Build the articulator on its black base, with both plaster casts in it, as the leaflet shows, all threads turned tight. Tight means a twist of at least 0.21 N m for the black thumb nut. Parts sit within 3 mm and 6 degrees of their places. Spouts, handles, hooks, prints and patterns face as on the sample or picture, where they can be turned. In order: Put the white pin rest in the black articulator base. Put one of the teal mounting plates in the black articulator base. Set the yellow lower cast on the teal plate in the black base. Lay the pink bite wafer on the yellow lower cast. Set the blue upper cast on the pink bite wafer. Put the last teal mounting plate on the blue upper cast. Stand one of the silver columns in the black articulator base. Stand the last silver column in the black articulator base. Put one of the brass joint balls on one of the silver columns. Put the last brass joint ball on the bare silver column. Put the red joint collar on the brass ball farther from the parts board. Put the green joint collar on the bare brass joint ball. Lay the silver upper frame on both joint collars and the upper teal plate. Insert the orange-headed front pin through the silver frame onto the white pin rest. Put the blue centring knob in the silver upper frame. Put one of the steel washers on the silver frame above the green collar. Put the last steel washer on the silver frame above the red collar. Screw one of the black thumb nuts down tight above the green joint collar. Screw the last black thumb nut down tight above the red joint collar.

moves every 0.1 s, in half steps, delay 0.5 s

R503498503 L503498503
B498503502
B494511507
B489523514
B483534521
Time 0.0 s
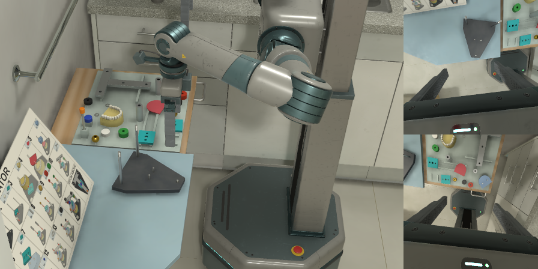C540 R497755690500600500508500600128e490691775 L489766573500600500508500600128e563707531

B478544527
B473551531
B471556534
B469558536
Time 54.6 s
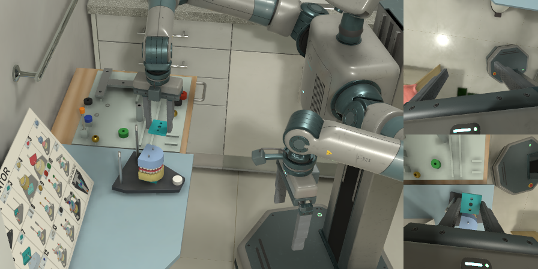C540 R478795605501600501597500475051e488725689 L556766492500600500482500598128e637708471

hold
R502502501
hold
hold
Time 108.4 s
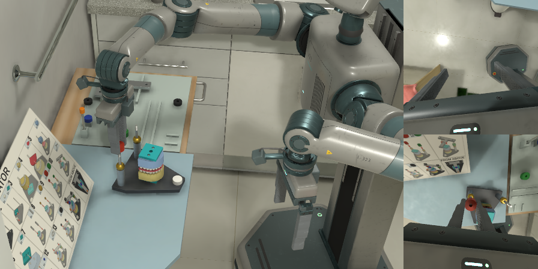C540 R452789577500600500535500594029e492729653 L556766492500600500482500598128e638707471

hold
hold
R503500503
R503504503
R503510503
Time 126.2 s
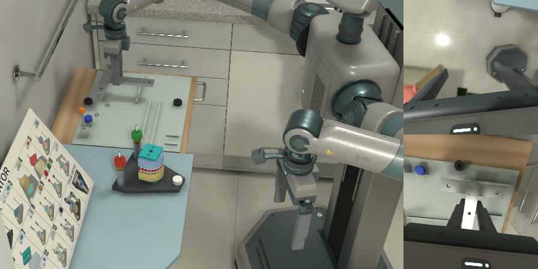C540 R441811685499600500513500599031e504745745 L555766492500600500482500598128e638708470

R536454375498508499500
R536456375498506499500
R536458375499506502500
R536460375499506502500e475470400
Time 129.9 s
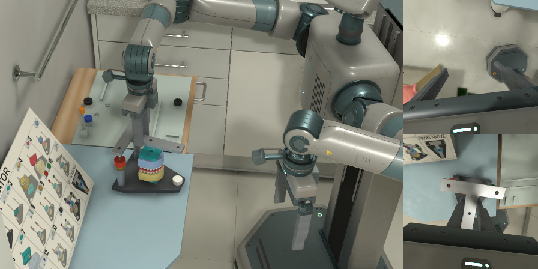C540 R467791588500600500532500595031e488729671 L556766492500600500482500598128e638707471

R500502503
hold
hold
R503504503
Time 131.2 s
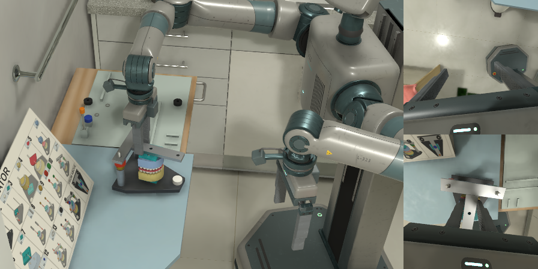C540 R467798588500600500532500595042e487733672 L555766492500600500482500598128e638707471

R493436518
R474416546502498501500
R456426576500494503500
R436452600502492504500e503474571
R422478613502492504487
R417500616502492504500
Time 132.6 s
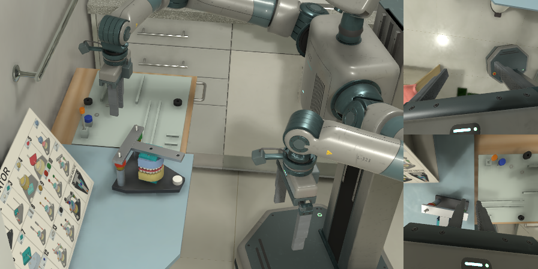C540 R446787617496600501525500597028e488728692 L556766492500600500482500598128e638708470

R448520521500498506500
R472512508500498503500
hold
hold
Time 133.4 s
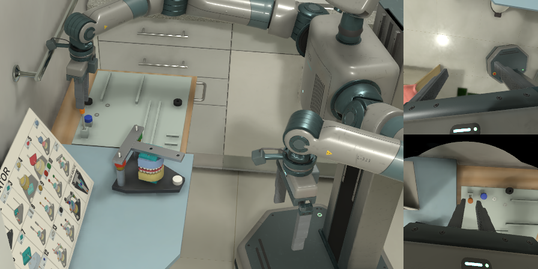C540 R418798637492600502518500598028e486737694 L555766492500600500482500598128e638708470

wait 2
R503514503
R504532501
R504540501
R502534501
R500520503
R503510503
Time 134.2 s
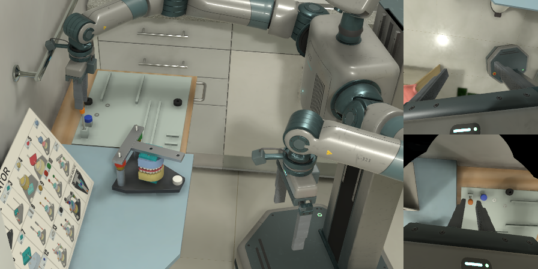C540 R418799637492600502518500598028e486737694 L556766492500600500482500598128e638708470

hold
R503498503499500502472
hold
hold
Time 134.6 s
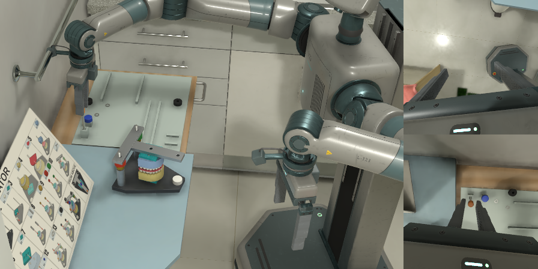C540 R418805637492600502518500598028e486740695 L555766492500600500482500598128e638708470

hold
hold
R502498501
hold
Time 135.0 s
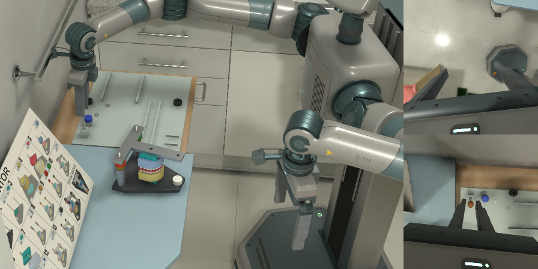C540 R418806637492600502518500598015e486740695 L556766492500600500482500598128e638708470

hold
R502478501500500500500
R502454501
R506416500
R511390496
R523376485
R541376474
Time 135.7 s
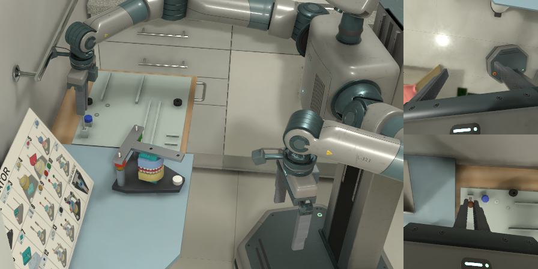C540 R418806637491600501518500598014e486740695 L556766492500600500482500598128e638708470

R559386458
R574400447
R587416435e512446476
R595432429e514452478
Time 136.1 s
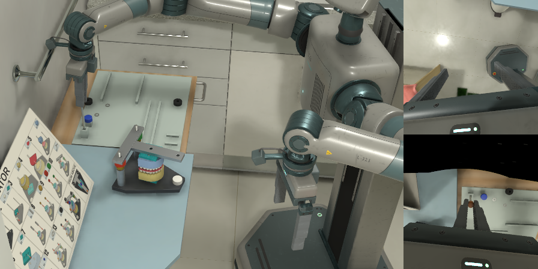C540 R419795637491600502518500598014e487735694 L555766492500600500482500598128e638708470

R603446425
R606458422
R607468421
R610476420
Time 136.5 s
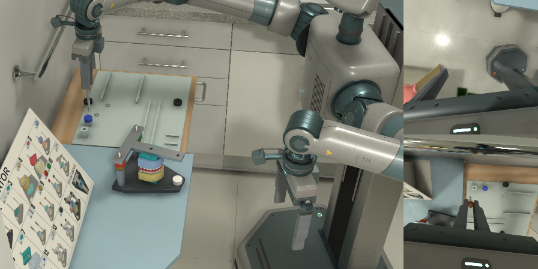C540 R427775631491600502518500598014e489724692 L556766492500600500482500598128e638708470

R610484420
R611490419
R610498418
R610504418
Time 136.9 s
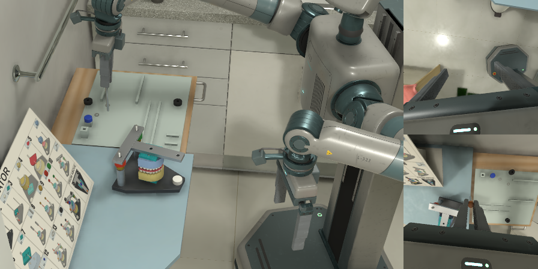C540 R443765618491600502518500598014e491716689 L556766492500600500482500598128e638708471

R610510418e510486435
R607516421
R597522430
R582526441
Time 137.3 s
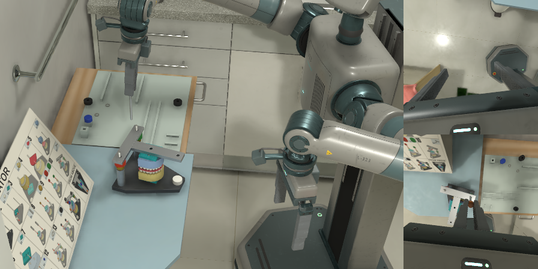C540 R461762604491600502518500598014e492712682 L556766492500600500482500598128e638708471

R558528460
R538526477
R519516490
hold
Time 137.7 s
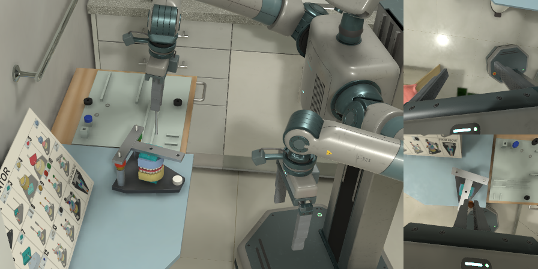C540 R480763589491600502518500598014e494709672 L556766492500600500482500598128e637707471

hold
hold
R503502503
R506506502
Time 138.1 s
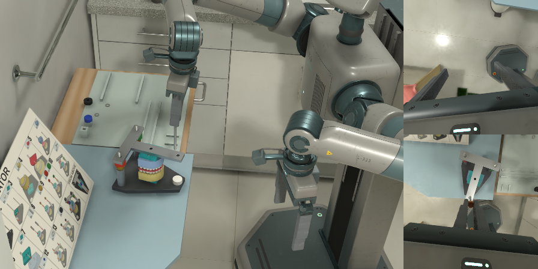C540 R491768581491600502518500598014e495710664 L556767492500600500482500598128e637707471

R506512502
R503516503
R503522503
R502526504
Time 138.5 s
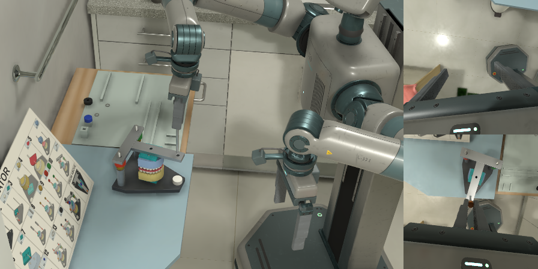C540 R492769580492600502518500598014e495711664 L556766492500600500482500598128e637707471

R503538503
R502552501500500500500
R502568501
R500576503
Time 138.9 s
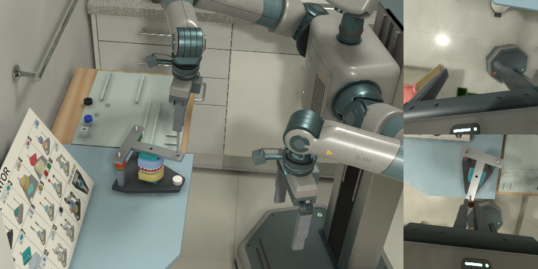C540 R493772580491600502518500598014e495712664 L556766492500600500482500598128e637707471

R502572504
R502562504
R503546503
R502534501
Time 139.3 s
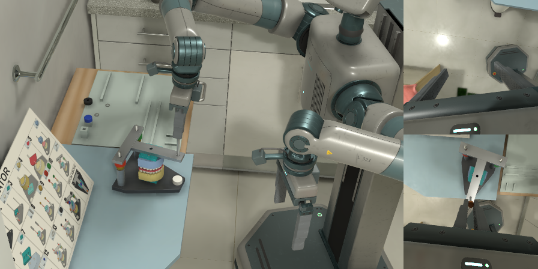C540 R493779580491600502518500598014e493715664 L556766492500600500482500598128e637707471

R502518501
hold
hold
hold
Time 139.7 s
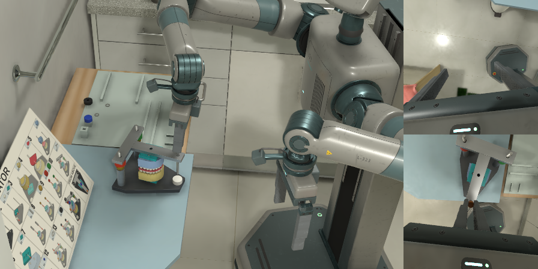C540 R493791580492600502518500598014e491722664 L555766492500600500482500598128e637707471

R503498503500500500511
hold
hold
hold
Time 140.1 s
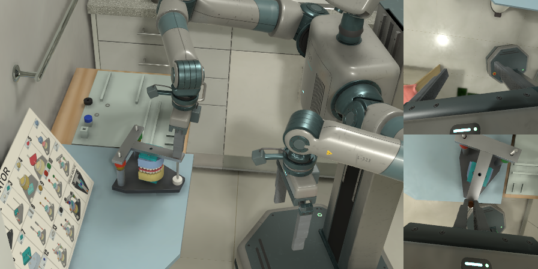C540 R492795580492600502518500598014e490725663 L556766492500600500482500598128e637707471

hold
hold
R499468504e506478500
R494440510
R471420531
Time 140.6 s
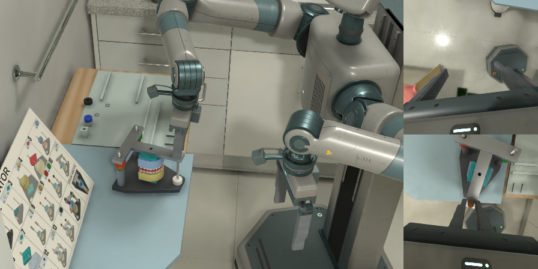C540 R493795580492600502518500598025e490725663 L556766492500600500482500598128e637707471

R448424555
R424446577
R412472591
R407498597
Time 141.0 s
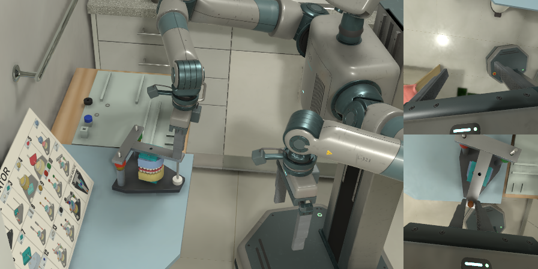C540 R493794580492600502518499598025e490724663 L556766492500600500482500598128e637707471

R407512597500500500513
R408522595
R407528594
R408534592
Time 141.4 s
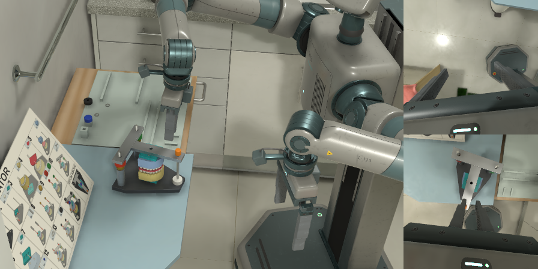C540 R485782587492600502518500598025e491718671 L556766492500600500482500598128e637707470

R408538592e498530558
R411542592e499530554
R412546591
R413550589
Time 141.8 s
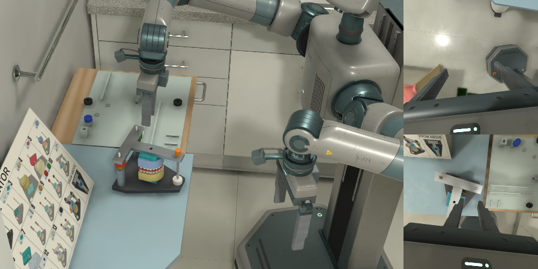C540 R469783603492600501518500598038e489722686 L556766492500600500482500598128e638707470

R413554589
R413558589
R415560588
R419564583
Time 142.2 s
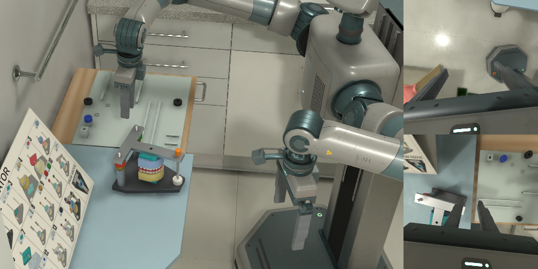C540 R453789618492600502518500598038e488727697 L556766492500600500482500598128e638708470

R423568578
R434568568
R446564557
R465552538
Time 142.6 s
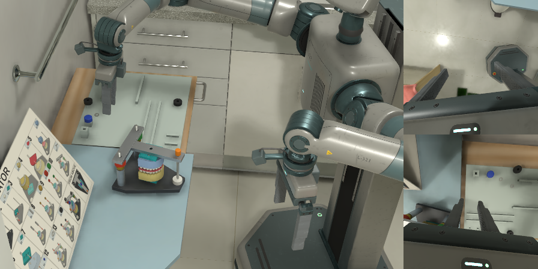C540 R438798633492600501518500598038e488734704 L556766492500600500482500598128e638708470

R481540523
R492522512
R498510506
hold
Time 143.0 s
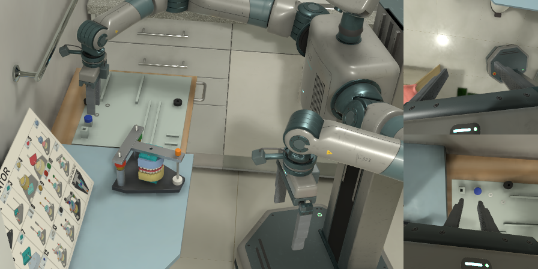C540 R424810646493600501518500598038e488741707 L556766492500600500482500598128e638708470

hold
hold
R503514500
R503528500
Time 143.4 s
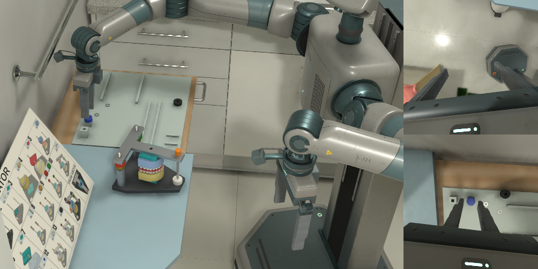C540 R419818651492600502518500598038e488746708 L556766492500600500482500598128e638708470

R504534501
R502528501
R503518503
hold
hold
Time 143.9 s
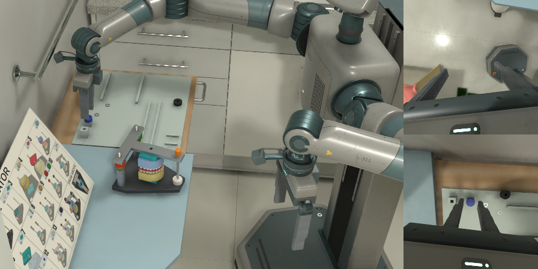C540 R419819651492600502518500598038e488746708 L556766492500600500482500598128e638708470

R500498503499500502462
hold
hold
R502498501500500500500
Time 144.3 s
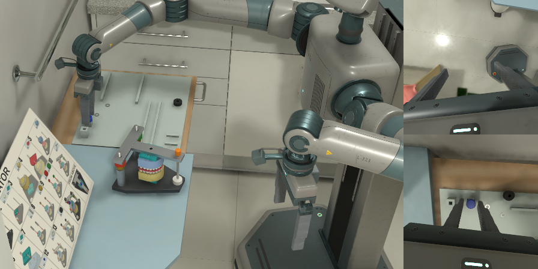C540 R419824651492600502518500598038e488749707 L555766492500600500482500598128e638708470

hold
hold
hold
R503476503
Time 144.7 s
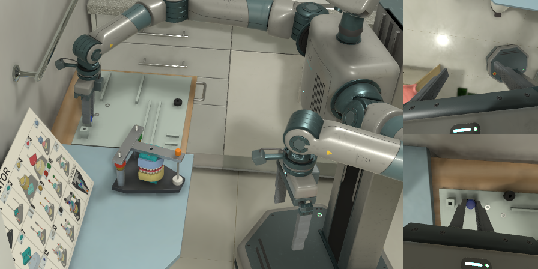C540 R419825651491600501518500598024e488750708 L556766492500600500482500598128e638708470

R503452503
R503414500
R509390492
R524378475
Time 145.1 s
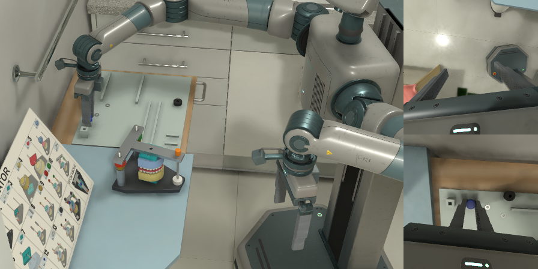C540 R419825651491600501518500598024e488750708 L556766492500600500482500598128e638708470

R540384456e503432479
R557398436
R569412422
R578428412
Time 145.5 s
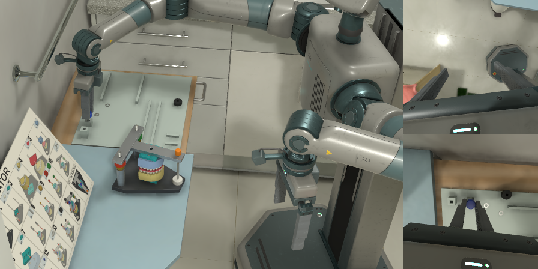C540 R419818651491600501518500598024e488746708 L555766492500600500482500598128e638708470

R582440407
R585450404
R587458401
R589466399
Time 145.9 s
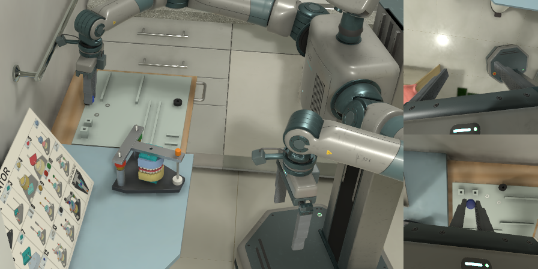C540 R425799644491600501518500598024e489735706 L556766492500600500482500598128e638708470

R590472398
R591480396
R590486395e502480420
R590496395e505482417
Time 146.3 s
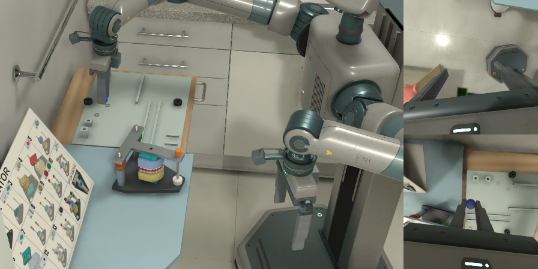C540 R438788629491600502518500598024e489728700 L556766492500600500482500598128e638708470

R589504399
R579516410
R566526425
R546532450
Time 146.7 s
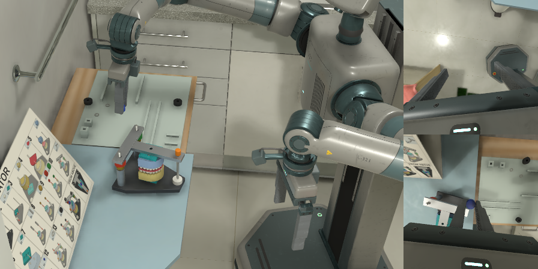C540 R453783611491600502518500598024e489724689 L556766492500600500482500598128e638708470

R528532474
R513522490
hold
hold
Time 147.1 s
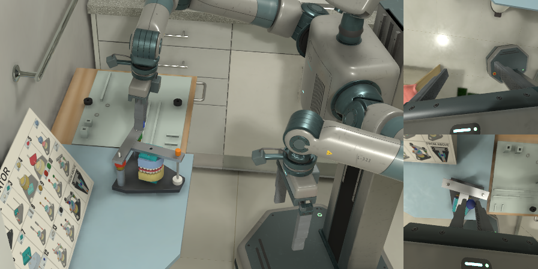C540 R467783593491600502518500598024e490721676 L556766492500600500482500598128e637707471

hold
R502502501
R500504503
R500510503
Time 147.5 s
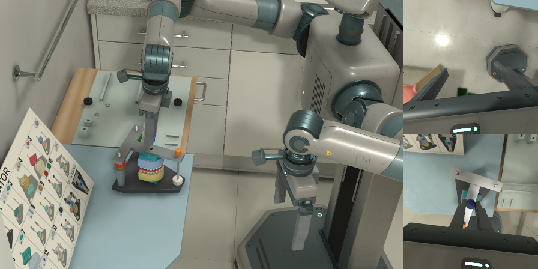C540 R473789586491600502518500598024e489724670 L555766492500600500482500598128e637707471

R502514504
R503520503
R503522503
R502522501
R502520501
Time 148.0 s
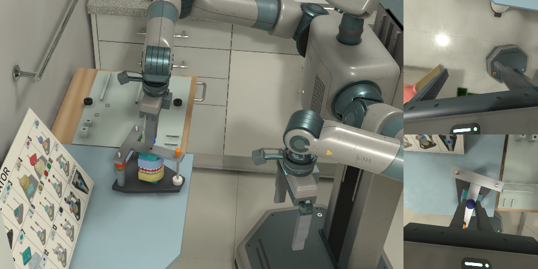C540 R474789586492600502518500598024e489724670 L556766492500600500482500598128e638707471

R500514503
hold
hold
hold
